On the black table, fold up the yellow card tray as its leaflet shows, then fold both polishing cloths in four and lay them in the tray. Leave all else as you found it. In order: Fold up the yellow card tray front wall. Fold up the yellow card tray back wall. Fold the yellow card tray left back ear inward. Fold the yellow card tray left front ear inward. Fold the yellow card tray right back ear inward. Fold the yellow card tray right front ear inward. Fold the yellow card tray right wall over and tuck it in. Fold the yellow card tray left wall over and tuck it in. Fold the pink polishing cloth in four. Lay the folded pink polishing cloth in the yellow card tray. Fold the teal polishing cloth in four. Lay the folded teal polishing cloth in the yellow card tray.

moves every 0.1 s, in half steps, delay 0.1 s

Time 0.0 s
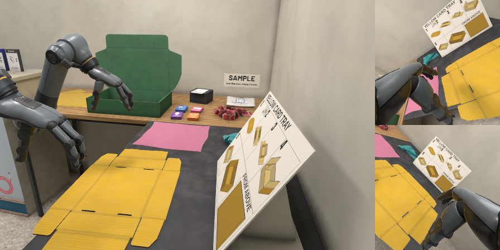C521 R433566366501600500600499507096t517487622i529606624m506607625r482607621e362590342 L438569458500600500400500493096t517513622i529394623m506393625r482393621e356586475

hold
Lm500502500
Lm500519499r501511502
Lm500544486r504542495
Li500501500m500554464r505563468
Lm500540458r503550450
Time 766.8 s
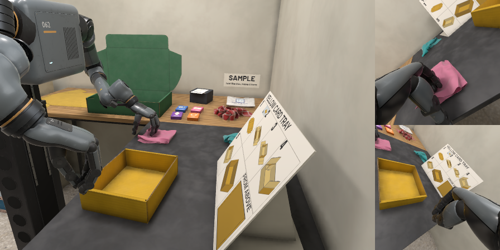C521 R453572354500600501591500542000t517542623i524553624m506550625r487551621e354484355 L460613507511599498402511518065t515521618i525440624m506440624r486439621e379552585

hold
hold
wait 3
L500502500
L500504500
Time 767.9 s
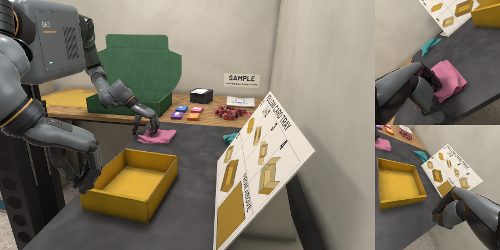C521 R453572354500600501591500542000t517542623i524553624m506550625r487551621e354484355 L460613507511599498402511518065t515521618i525440624m506440624r486439621e379552585

L490502503500500496500
L488502504498500493500
L486502503498500493500
L484502503498500493500
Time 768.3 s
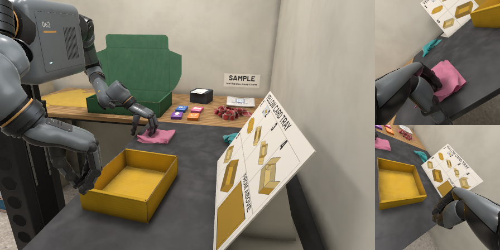C521 R453572354500600501591500542000t517542623i524553624m506550625r487551621e354484355 L457613507515599497403515518065t515521618i525440624m506439624r486439621e375551585

L484502503498500493500
L486502503498500493500
L486502503498500493500
L489502502498500493500t500499500
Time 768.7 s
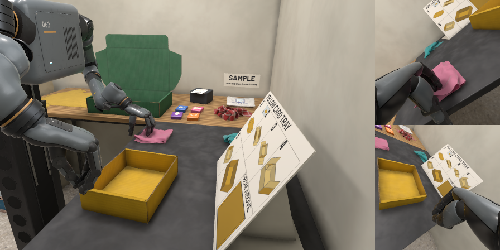C521 R453572354500600501591500542000t517542623i524553624m506550625r487551621e354484355 L455613508520598496404520518065t515521618i525440624m506439624r486439621e370549585

L493502502
hold
Lt500498501
L500502500t500497501
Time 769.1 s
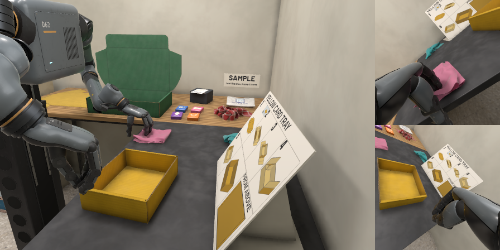C521 R453572354500600501591500542000t517542623i524553624m506550625r487551621e354484355 L453614508523597496404523518064t515520618i525440624m506439624r486439621e369549585

Lt500498501
L496502500501500498500
L493502502500500496500
L489502502498500493500
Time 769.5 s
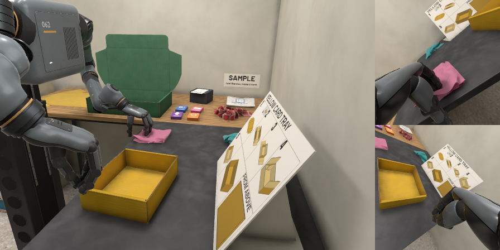C521 R453572354500600501591500542000t517542623i524553624m506550625r487551621e354484355 L453614508524597496405524518062t515518619i525440624m506439624r486439621e367548585

L486502503497500490500t500501500
L483504504496500488500
L483504504497500486500t500501499
L482504504499500487500t500502499
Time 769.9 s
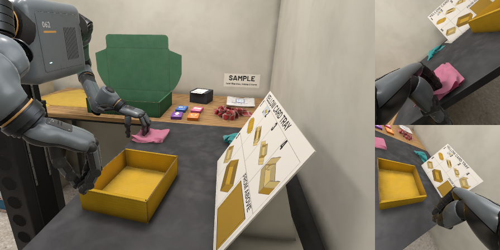C521 R453572354500600501591500542000t517542623i524553624m506550625r487551621e354484355 L450614509531595494407532517063t515519619i525440624m506439625r486439621e362546584

L482504504498500489500t500501499
L483502504498500489500t500499501
L483504504496500488500
L484504503496500488500
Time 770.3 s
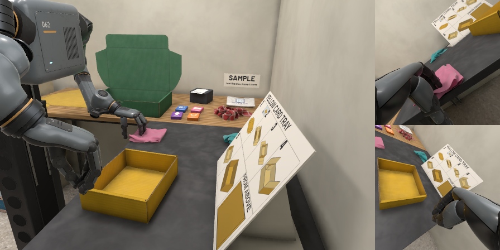C521 R453572354500600501591500542000t517542623i524553624m506550625r487551621e354484355 L447614509540592493410540517064t515519619i525440624m506439625r486439621e358544584

L484504503498500489500t500502499
L484502503500500489500
L487502501499500491500
L491502501498500495500t500499500
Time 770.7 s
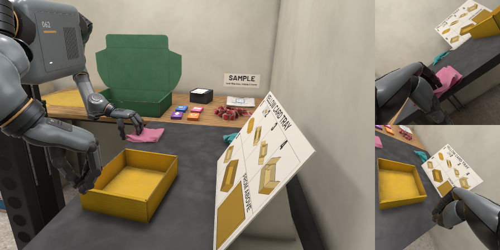C521 R453572354500600501591500542000t517542623i524553624m506550625r487551621e354484355 L443615510547588492414548516065t515520619i525440624m506439625r486439621e358542584

L496502500497500497500
L497502501499500497500t500499501
Lt500498501
L500500500t500499501
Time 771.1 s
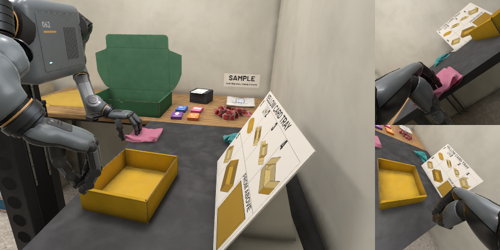C521 R453572354500600501591500542000t517542623i524553624m506550625r487551621e354484355 L443615510550586491415551516064t515520619i525440624m506439625r486439621e358542585

Lt500501499
hold
L500496500
L500490500t500499501
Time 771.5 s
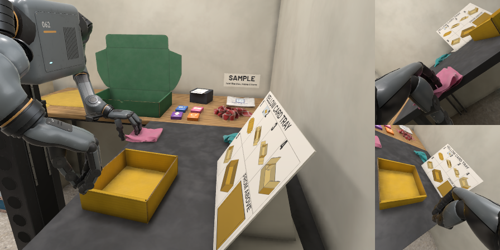C521 R453572354500600501591500542000t517542623i524553624m506550625r487551621e354484355 L443615510550586491415550516064t515520619i525440624m506439625r486439621e358542585

L502484501t500497501
L504482500t500498501
L511488498t500501499
L516496497t500501500
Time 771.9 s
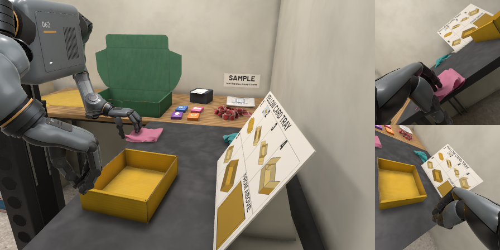C521 R453572354500600501591500542000t517542623i524553624m506550625r487551621e354484355 L443612510549586491415550516062t515518620i525440624m506440624r486439621e357541585

L513504499
L509510499
L504512500t500502499
L500514500
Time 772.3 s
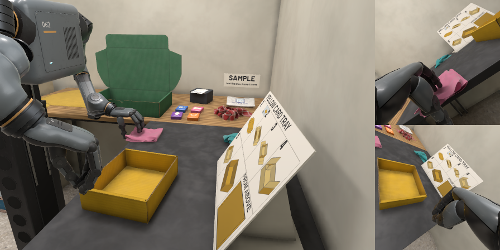C521 R453572354500600501591500542000t517542623i524553624m506550625r487551621e354484355 L446613509550586491415550516063t515519619i525440624m506440624r486439621e358543584

L500512500
L500508500t500500501
hold
L497502501
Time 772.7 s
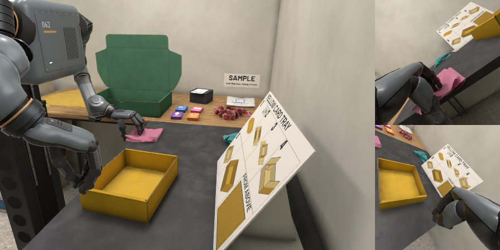C521 R453572354500600501591500542000t517542623i524553624m506550625r487551621e354484355 L446615509550586491415551516061t515517620i525440624m506439624r486439621e359544584

L495502502t500503499
L491502501t500499500
L489500500t500499501
L489500502
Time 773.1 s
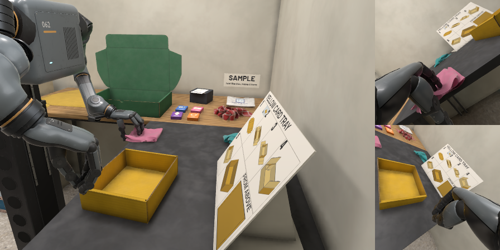C521 R453572354500600501591500542000t517542623i524553624m506550625r487551621e354484355 L445615510550586491415551516063t515519619i525440624m506438625r486439621e358543584

L489502502
L491502501t500502499
L495500502
L497500501
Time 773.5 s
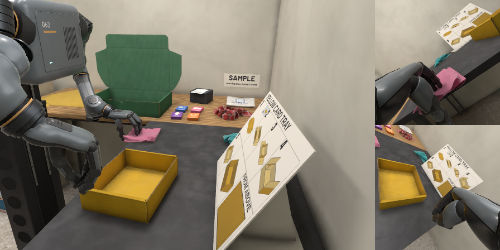C521 R453572354500600501591500542000t517542623i524553624m506550625r487551621e354484355 L442615510550586491415550516064t515519619i525440624m506438625r486439621e358542585

Lt500500501
hold
hold
Lt500503499
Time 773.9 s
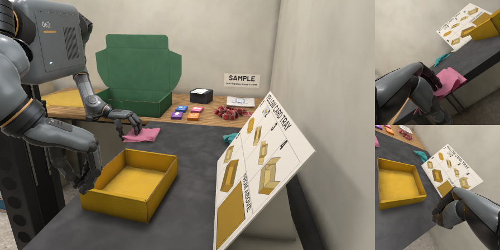C521 R453572354500600501591500542000t517542623i524553624m506550625r487551621e354484355 L442615510550586491415550516062t515517620i525440624m506438625r486439621e358542585

Lt501491503
Lt502486505
Lt502485505
Lt502484504
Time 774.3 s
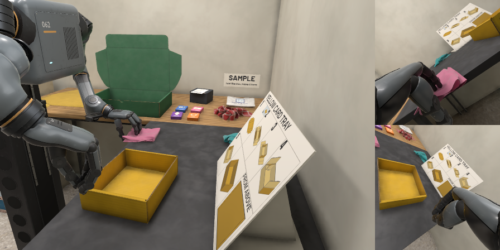C521 R453572354500600501591500542000t517542623i524553624m506550625r487551621e354484355 L442615510550586491415550516056t516511622i525440624m506438625r486439621e358542585

Lt502487502
hold
Lt501493500
Lt501492500
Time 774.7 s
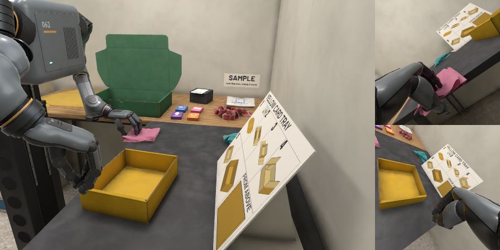C521 R453572354500600501591500542000t517542623i524553624m506550625r487551621e354484355 L442615510550586491415550516038t518494625i525440624m506438625r486439621e358542585

Lt501492500
Lt501492499
Lt501493499
Lt501494499
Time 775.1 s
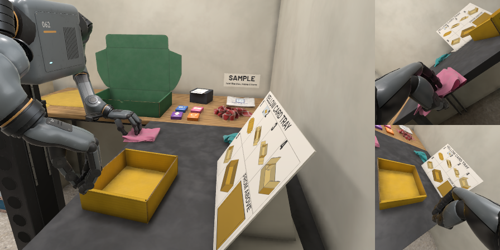C521 R453572354500600501591500542000t517542623i524553624m506550625r487551621e354484355 L442615510550586491415550516028t520484625i525440624m506438625r486439621e358542585

hold
hold
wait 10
L500502500500500496500
L497504501498500489500
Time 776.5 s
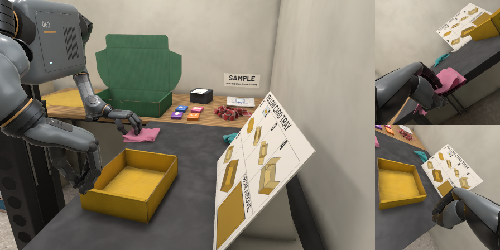C521 R453572354500600501591500542000t517542623i524553624m506550625r487551621e354484355 L442615510550586491415551516024t520480624i525440624m506438625r486439621e358542585

L497504501496500482500
L497504501495500479500
L498504499496500477500
L498504499498500478500
